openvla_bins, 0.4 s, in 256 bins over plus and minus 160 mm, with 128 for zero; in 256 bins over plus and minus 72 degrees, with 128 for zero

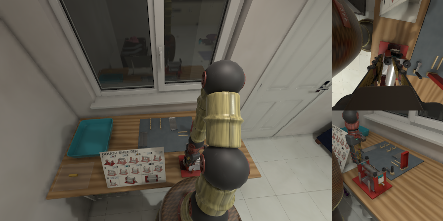R 160 347 916, 0 67 74, -30 -71 64, 31. Base. Camera 1094, 0 -67 -74

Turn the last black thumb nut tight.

128 128 128 128 92 88 59 128 128 128
